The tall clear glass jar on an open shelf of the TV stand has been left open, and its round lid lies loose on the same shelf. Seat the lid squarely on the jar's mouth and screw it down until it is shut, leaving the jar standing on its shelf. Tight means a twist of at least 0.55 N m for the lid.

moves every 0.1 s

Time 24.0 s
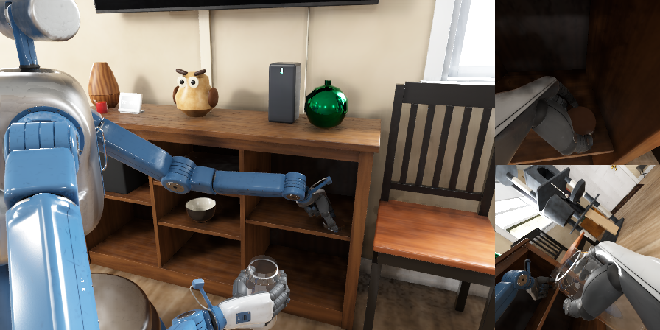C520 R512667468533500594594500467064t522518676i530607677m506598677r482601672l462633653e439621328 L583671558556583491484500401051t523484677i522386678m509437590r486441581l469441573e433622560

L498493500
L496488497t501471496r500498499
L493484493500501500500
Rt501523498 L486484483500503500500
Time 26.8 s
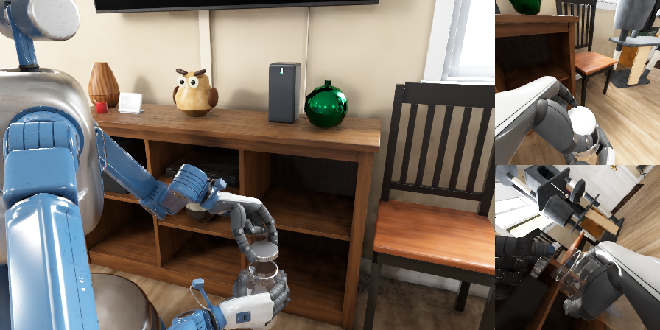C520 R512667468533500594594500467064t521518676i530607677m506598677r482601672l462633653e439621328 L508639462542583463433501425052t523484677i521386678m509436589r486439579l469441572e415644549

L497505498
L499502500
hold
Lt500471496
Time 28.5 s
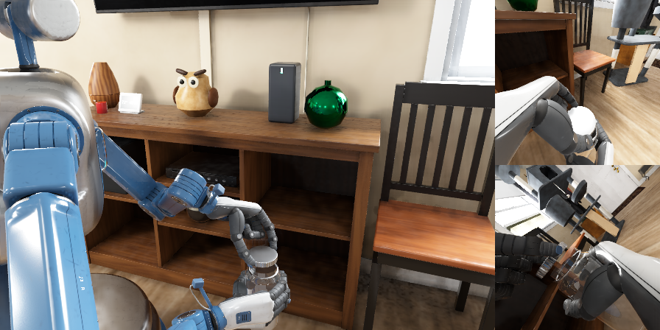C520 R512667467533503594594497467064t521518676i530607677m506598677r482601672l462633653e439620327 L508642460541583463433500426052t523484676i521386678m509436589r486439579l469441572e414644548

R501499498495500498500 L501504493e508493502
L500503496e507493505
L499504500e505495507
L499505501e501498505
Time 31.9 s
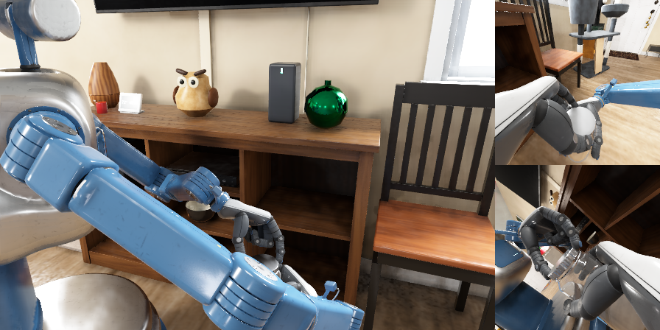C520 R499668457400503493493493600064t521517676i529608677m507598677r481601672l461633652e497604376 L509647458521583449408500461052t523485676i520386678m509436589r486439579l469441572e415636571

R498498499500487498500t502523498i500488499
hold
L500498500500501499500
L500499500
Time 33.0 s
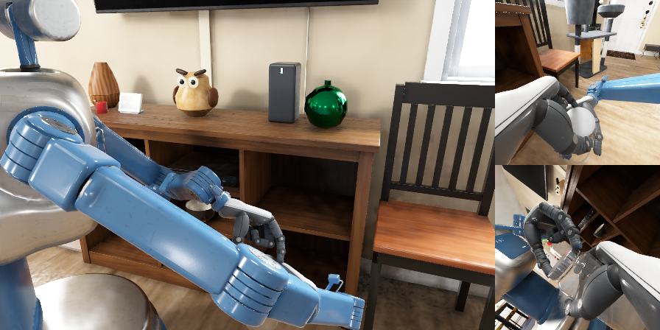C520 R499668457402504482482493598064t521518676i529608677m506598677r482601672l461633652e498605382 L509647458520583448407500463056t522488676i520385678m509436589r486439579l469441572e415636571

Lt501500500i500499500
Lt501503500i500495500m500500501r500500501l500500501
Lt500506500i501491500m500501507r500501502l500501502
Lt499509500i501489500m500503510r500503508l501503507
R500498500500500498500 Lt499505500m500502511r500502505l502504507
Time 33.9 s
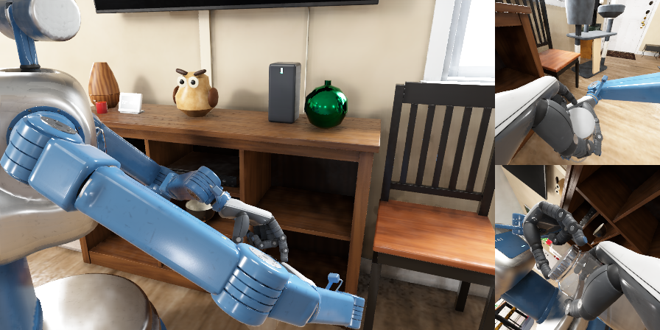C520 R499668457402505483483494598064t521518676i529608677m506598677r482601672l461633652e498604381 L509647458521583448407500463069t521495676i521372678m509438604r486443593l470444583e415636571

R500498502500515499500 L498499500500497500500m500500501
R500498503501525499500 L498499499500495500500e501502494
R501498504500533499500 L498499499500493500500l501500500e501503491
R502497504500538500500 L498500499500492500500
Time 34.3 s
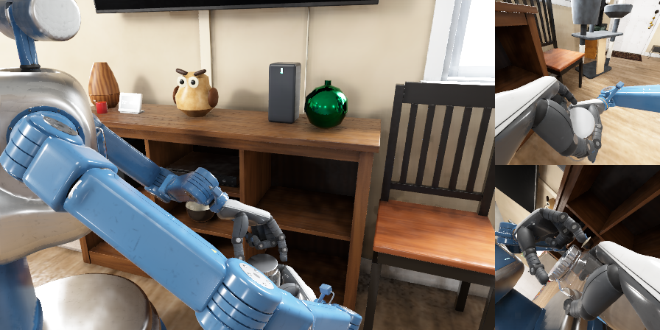C520 R499668460401506514513493599064t521518676i529608677m506598677r482601672l461633653e492603365 L509647458524583450410500457068t521495676i521372678m509438605r486443594l470445585e415637569

R503497504500540500500i501488500 L498501500500491500500
R503498503500541500500 L498500500500491500500
R503497503499539500500 L498500500500492500500
R503497502499536500500 L498500499501493500500
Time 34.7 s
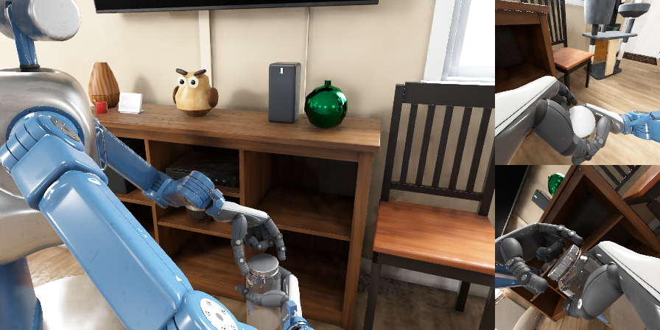C520 R502668465423505563563493578064t521518676i530609678m506598677r482601672l462633652e477599340 L509648458530583452416499446068t521495676i521372678m509438605r486443594l470444585e414640564

R503497502500532500500e468496466 L498500499501493500500
R502499501500529500500 L499499499500494500500
R502499501500526500500 L499499500500495500500e503501493
R501499501500524501500 L499499500500495500500e503499493
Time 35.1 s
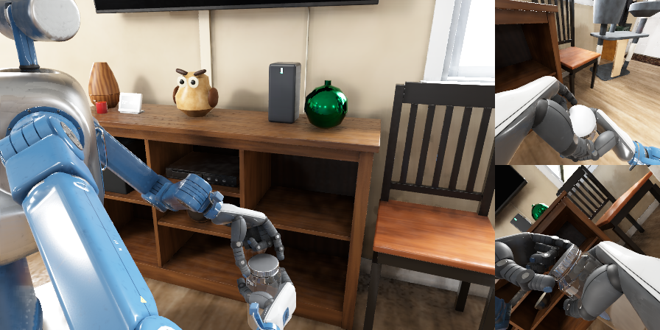C520 R505668467455506589589492546064t521518676i530609678m506598677r482601672l462633652e465599328 L509648458534583455421499439068t521495676i521372678m509438605r486443594l470444585e414641559

R502498501500523501500 L499499500501495500500
R502498501500523500500 L499499500501495500500
R502498501500523500500 L498499499500495500500
R502498501500523501500 L498500499500495499500
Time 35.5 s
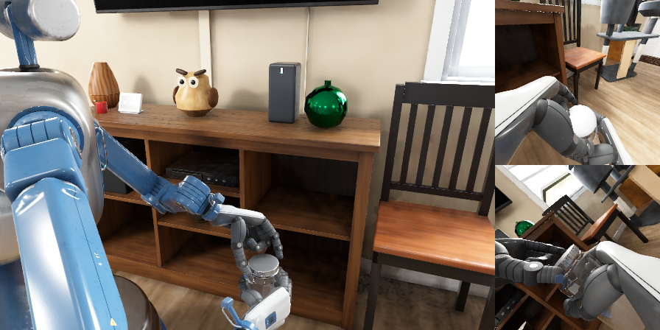C520 R508667467486505599599492515064t521518676i530609678m506598677r482601672l462633652e453605324 L509648458537583458426500433068t521495676i521372678m509438605r486443594l470444585e415642556

R502498500500525500500e469527499 L498500499500495499500
R502498500501527500500 L498500500500494500500
R502499500500524500500 L499499500500495500500
R502499500500519501500 L499499500501496500500
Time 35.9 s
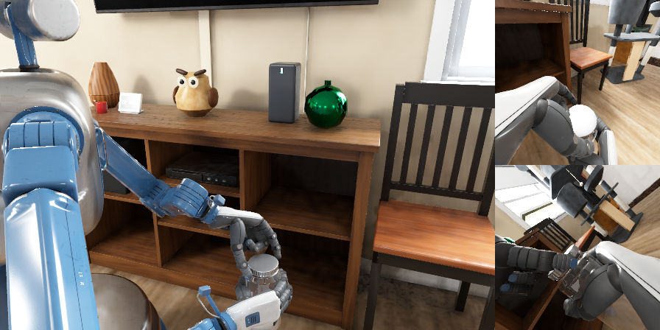C520 R511668467520505598598493480064t521518676i530609678m506598677r482601672l462633652e440616324 L508648458541583461431500428068t521495676i521372678m509438605r486443594l470444585e415643552

R501499500500511500500
R500499501500505500500 L499499500500499500500
R500498501 L500499500
hold
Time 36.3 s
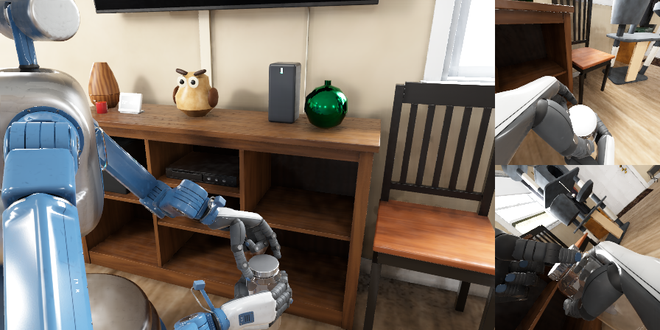C520 R513668467530505595595493470064t521518676i530609678m506598677r482601672l462633652e437621326 L509649458541583462432500426068t521495676i521372678m509438605r486443594l470444585e415643551

hold
hold
R499498500499500501500
R499499501
hold
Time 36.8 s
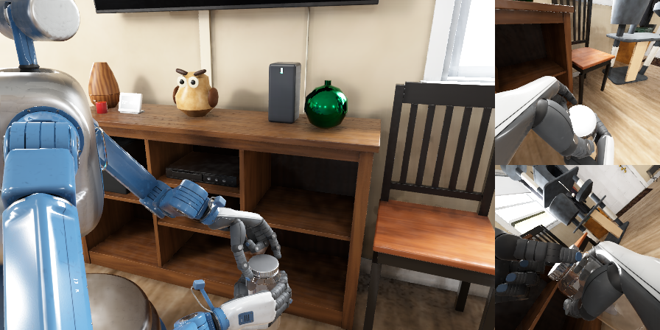C520 R512668467530505595595494470064t521518676i530609678m506598677r482601672l462633652e437621326 L509648458541583462432500426068t521495676i521372678m509438605r486443594l470444585e415643551

R500498501
R500498501
hold
Lt500497500i500503500
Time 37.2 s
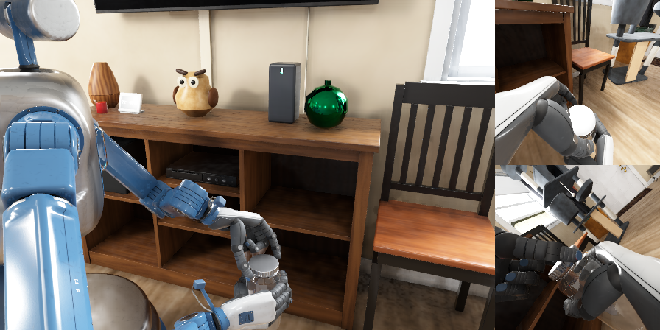C520 R513668467530505595595494470064t521518676i530609678m506598677r482601672l462633652e437621326 L509648458541583462432500426068t521495676i521372678m509438605r486443594l470444585e415643551

Lt500494500i500506500
Ri500486499m501499500r500497499l499502499 Li500506500
Lt500495500i500506500
Lt500495500i500506500
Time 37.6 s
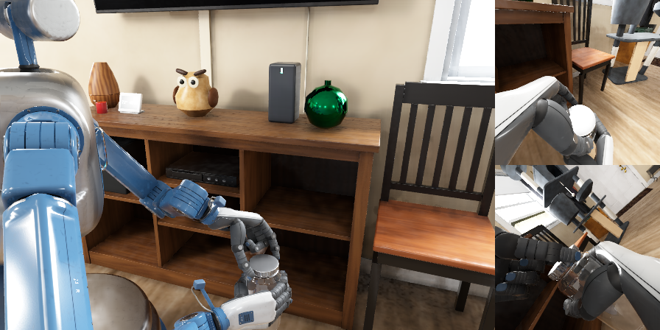C520 R513668467530505595595494470064t521518676i530609678m507598677r482601672l461633652e437621326 L509648458541583462432500426059t522489676i521379678m509438605r486443594l470444585e415643551

Lt500495500i500506500
Lt500495500i500506500
Lt500495500i501506500
Lt500484499i501516499m500500496r500499496l500500497
Lt501474497i502526497m500501495r500500496l501500496
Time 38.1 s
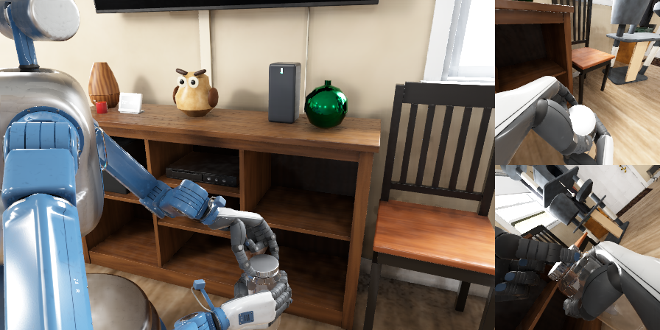C520 R512668467530505595595494470064t521518676i530609678m507598677r482601672l461633653e437621326 L509648458541583462432500426052t522485676i521384678m509438603r486442591l470444583e415643551

Lt501472497i502528497m500500495r500500496
Lt502470497i503530496m500500495r500500496l501499496
Lm500500496r500500496
Lt502470496m500500496r500499496l501499497
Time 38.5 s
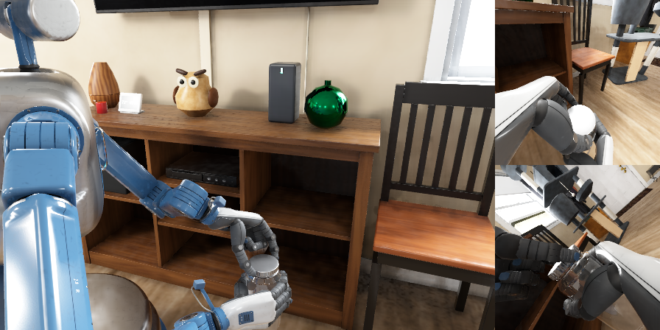C520 R513668467530505595595494470064t521518676i530609678m507598677r482601672l461633653e437621326 L509648458541583462432500426051t522484677i522384678m509438597r486443586l470443578e415643551

R499497500499499500500 Lm500500496r499499496l500499497
R499497500499495500500 L499499500500501500500m500500496r499499496l500499497
R498497501499490500500 L499499500500502500500m500500496r499499496l500499497
R497497501499483500500 L500499501500504500500
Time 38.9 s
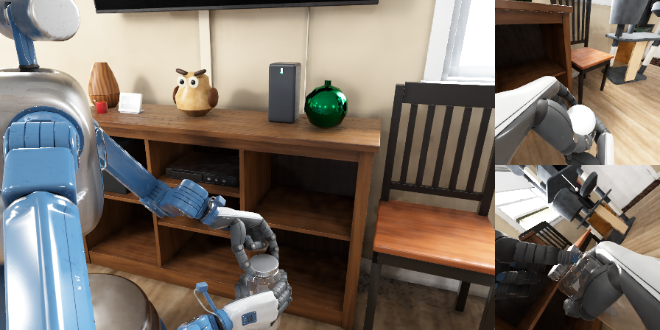C520 R511668468521505598598494479064t521518676i530609678m507598677r482601672l461633653e439618325 L509648458541583462431500427051t522484677i522384678m509438591r486442582l469442574e415643552

R496497501499477500500 L500499501500505500500t501471496m500498498r500498498l500499498
R496498501499475500500 L500499501500506500500
R496498500498475500500 L500500500499506500500e501496511
R496498500498476500500 L500499500499506500500m500499499r499498499
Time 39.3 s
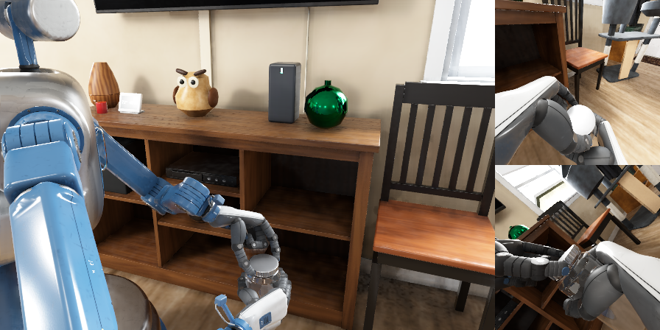C520 R508668468486504599599494514064t521518676i530609678m507598677r482601672l461633653e450608324 L509649458537583459426500433052t521484677i522384678m509436590r486440580l469441573e415642556

R496497499498476499500 L500498500500505500500
R496498499498477499500 L499499501500505500500
R496498499498477499500 L500499501499505500500
R496498499498476499500 L500499501499506500500
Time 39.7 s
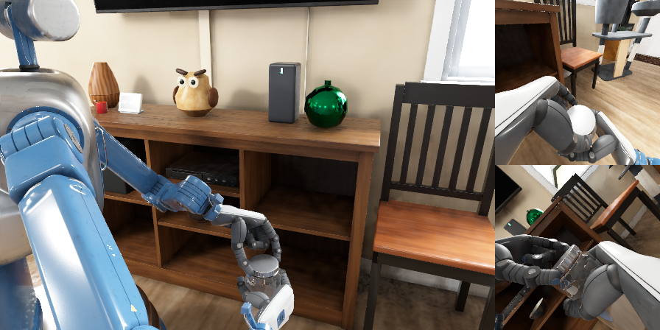C520 R505668467455504589589494545064t521518676i530609678m507598677r482601672l461633653e462601328 L509649458534583456421500439052t521484677i522385678m509436589r485439580l469441573e415641559

R496497499498474499500 L500498500499506500500
R496497499498472499500t502522499m499499500l501502499 L500498501500506500500
R495498498498470499500 L500499501500507500500
R496498498499469499500 L500499501500507499500
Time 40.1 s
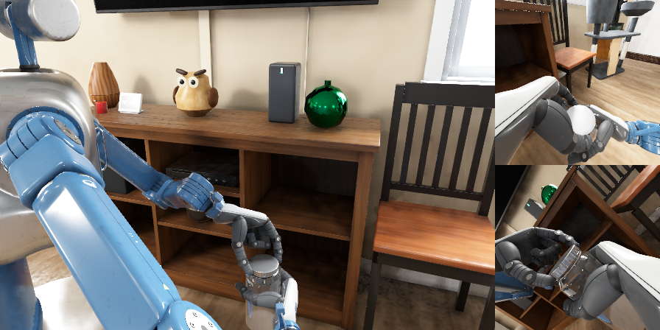C520 R502668465424504565565494576065t521517676i530609678m506598678r482601672l462633652e474599337 L509649458530583453416500446052t522484677i521385678m509436589r485439580l469441573e415640563

R496498498499468498500e536505544 L500498501499507499500
R496498497499468498500e535506549 L501498500499507500500
R497498497499468499500e533507553 L501498500499507500500
R496498497499468499500 L500498501500507499500
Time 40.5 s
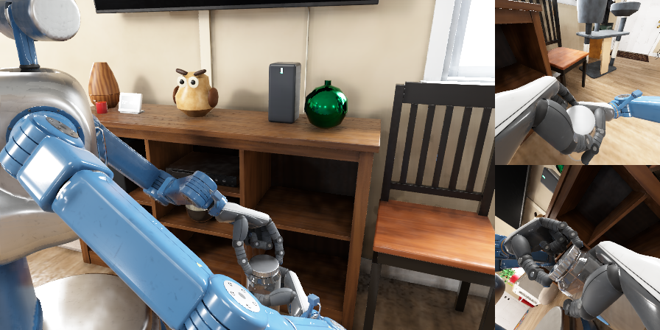C520 R500668461404504527527494596065t522517676i530609678m506598678r482601672l462633652e487602355 L509649458526583451411500454052t524484677i521385678m509436589r485439580l469441573e414638567

R496498498500468498500 L500498501500507499500
R497497497501469498500 L500497501499507500500
R498498497501472499500 L500498501499507500500t496470496i504527496
R499498498501479499500 L500498501499506500500
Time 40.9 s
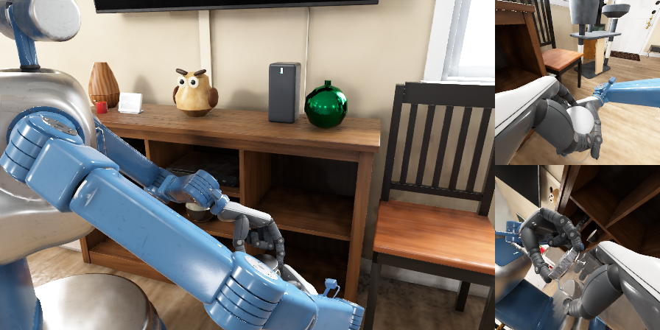C520 R499668458401504491490495599065t523518676i530609678m506598678r482601672l462633653e496604375 L509649457523583449408501461050t527483677i521388678m509436589r485439580l469441573e414637570

R499498499501486499500 Lt493470496e502493509
R500497498501492499500t499522498i500485498l499503499
L498498503500502500500
hold
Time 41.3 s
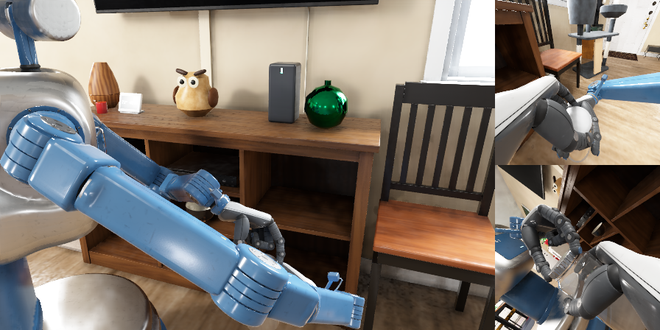C520 R499668457402504482482496598063t523519676i530609677m506598678r482602672l461636652e498605382 L509649457522583448408501461048t527481677i521388678m509436589r485439580l469441573e415636571

R499498499t498521498m501497498l500499501 Lt492473495i503526496
Lt495484498i502516498
Rt497521498l500501500 Lt499497500i500503500
Rl500491503 Lt500501500i500499500
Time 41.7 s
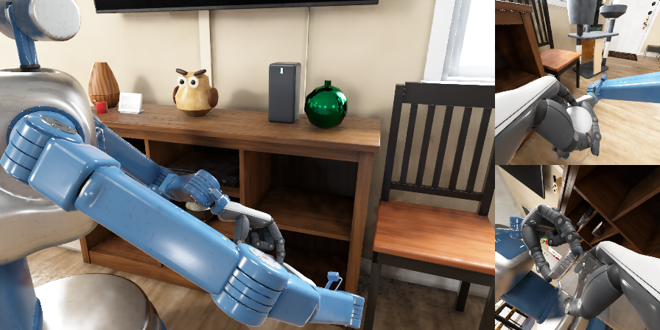C520 R499668457402505482482496598063t521520676i530609677m507598677r482602672l461635652e498605382 L509649457522583448408501462050t528483677i521387678m509436589r485439580l469441573e415636571

Rl500501500 L499498503500502501500
Rl501500500 Lt499500500
Rr500496499l501500500 Lt499500500i500499500
Rr500496499l500501500 L499499501t499502500i500497500
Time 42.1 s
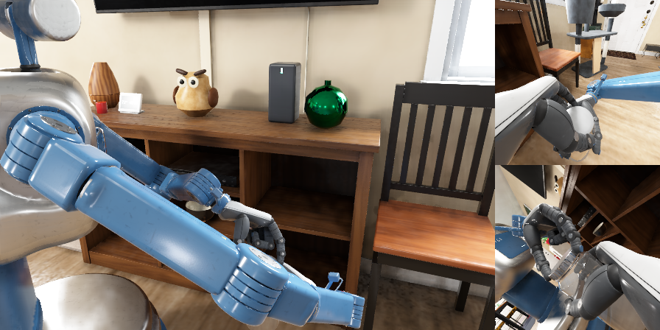C520 R499668457402504481481495598063t521519675i530608677m507598677r482601672l461633653e498605383 L509649458521583448407500463054t528485677i521385678m509436589r485439580l469441573e415635572

Lt496505499i500492500m500502507r500500504l500500503
Lt494509499i500490500m500501508r501504508l500501505
Lt495510499i500490500m500500508r500502505l502504506
R499498501501500499500 Lt497508500i500492500m500500508r500503506l501503506
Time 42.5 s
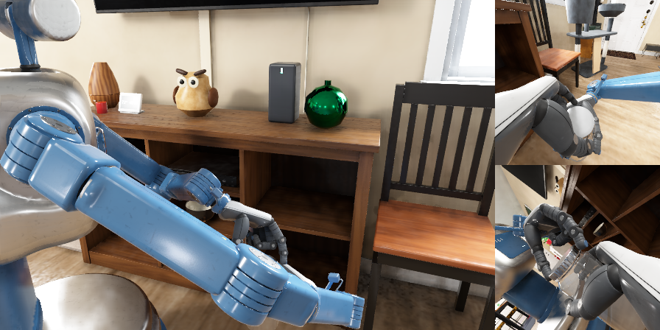C520 R499668457402504481481494598063t520519675i530608677m507598677r482601672l461634652e498605383 L509649458520583448407500463069t522495676i521373678m509437598r486442586l470444579e415635572

Li500495500m500501507r500502505l500500504
Lm499501505l500499504
Lr500500503l501500502
Lm500500501l501500502
Rt501522498i500486499 Lr500499502l501501501
L499497500m500500501l500501501
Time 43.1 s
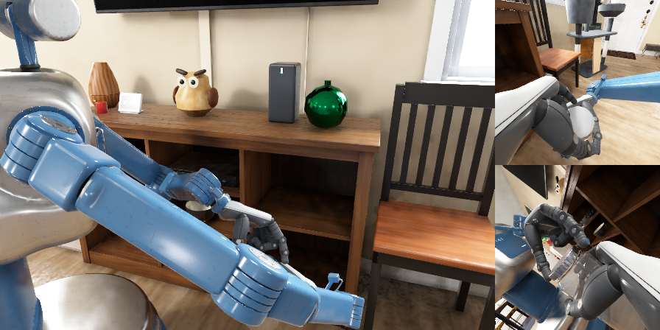C520 R499668457402505481481494598063t520519675i530608677m507598677r482601672l461634652e498605383 L509649458520583448407500463073t521498677i521369678m509438605r486443593l470444584e415635572

L499492501
R499497500501500498500 L499485501
Ri500487500m500498500l501501500 L499478502
R500497500500502499500 L496478504500498500500l501500500
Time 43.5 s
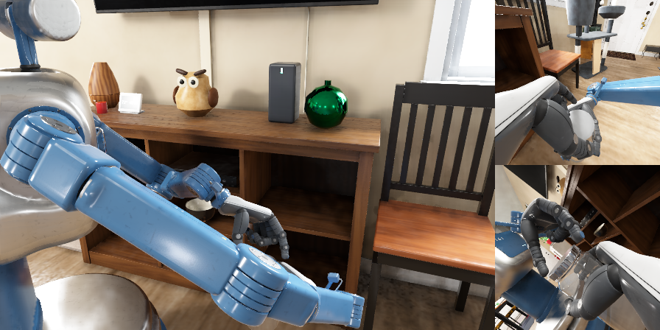C520 R499668457402506481481493598063t520519675i530608677m507598677r482601672l461635652e498605382 L509644458521583448407500463073t521498677i521369678m509438606r486443594l469445584e416634572

R500498501500507499500t502522499i500487499l500502499 L491487510500494500500
R500498503500514499500r500496499l500505498 L487498516499490499500e489508503
R500498505500523499500t504522499m500498499l500489504 L482508522499485499500e480515503
R501498505500531500500i500486499l500501499 L479514526499482499500e475519501
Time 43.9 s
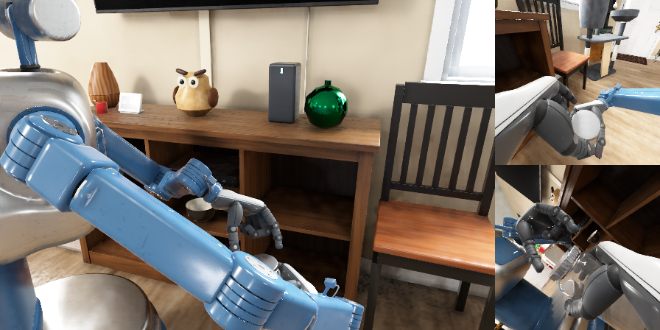C520 R499668459400506499499493600064t519518676i530608677m507598677r482602672l461635652e495604373 L505642465529582450413500451073t521498677i521369678m509438606r486443594l470445584e412637573

R502498505500535500500 L478517527499481499500e473520499
R502497506500537499500l500497501 L479518526499481499500e474519497
R503497506500539499500l500488504 L479518526499481499500e475518495
R504497505500538500500 L479518526500481499500e477517495
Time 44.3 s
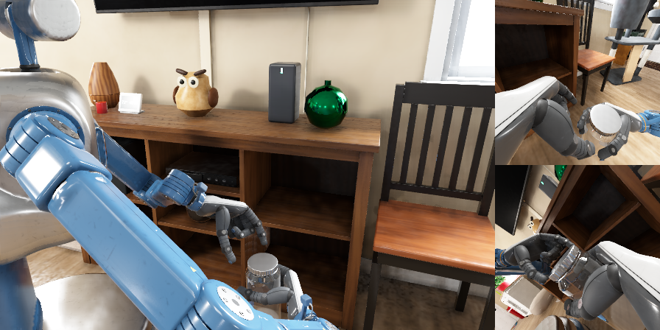C520 R501668465412506547547492588064t520518676i530608677m507598677r482602672l460629654e483601348 L497648476543580458430500429073t521498677i521369678m509438606r486443594l470445584e401645572

R504498504500536500500t504523499l501497501 L480517524500482499500e479515494
R504498504500533500500 L482515522500483499500e481513493
R503498502499530501500e473496472 L484515520500485500500e482511494
R502498502500527501500e478497479 L486515519500487500500e483509496
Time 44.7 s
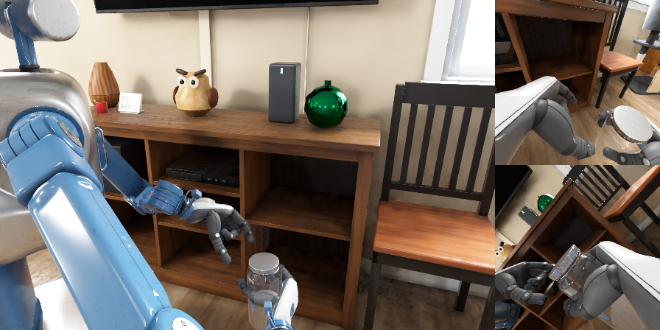C520 R505668468443505582581492558064t521518676i530608677m507598677r482602672l461627655e469599333 L490655486553579468448500415073t521498677i521369678m509438606r486443594l470445584e392651571

R502498503500525500500 L486515518500488500500e484509497
R502499502500524500500 L486518518500489499500e482508500
R502498502500523501500l501500500 L486521517500491499500
R502498502500523501500 L486523518500492499500
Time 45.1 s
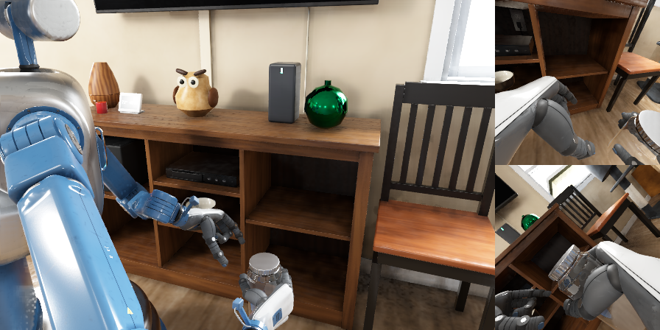C520 R508668469474505596596493527064t521518676i530608678m507598677r482602672l461627654e459602326 L485662494558578476461500408073t521498677i521369678m509438606r486443594l470445584e384654571

R504497506500523500500 L484526520500492498500
R508494511500523500500 L481531523500490498500e471506508
R513489519500521500500 L479536526500489498500e469505509
R520483530500516500500e481540519 L479538529500488497500e467504508
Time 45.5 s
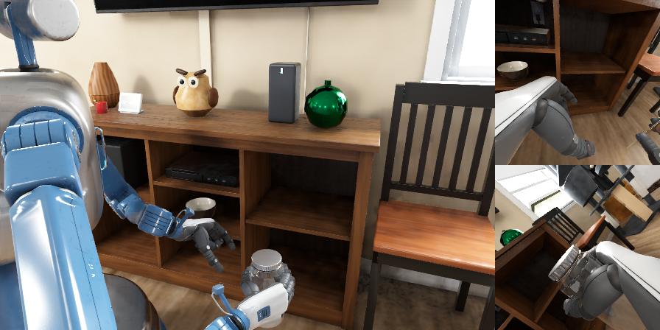C520 R513666474505505600600493496064t521518676i530608678m507598677r482602672l461628654e448614327 L478675504562576483474500403073t521498677i521369678m509438606r486443594l470445584e371656575

R526477540500511500500e493539527 L479536528500489498500e466506504
R529473546500508500500e505534533 L483528522500491498500e466508496
R530471548499506500500 L489519514500494499500e472508490
R531470548499505500500t504524498i499487499r501496499l499500500 L494508506e485505492
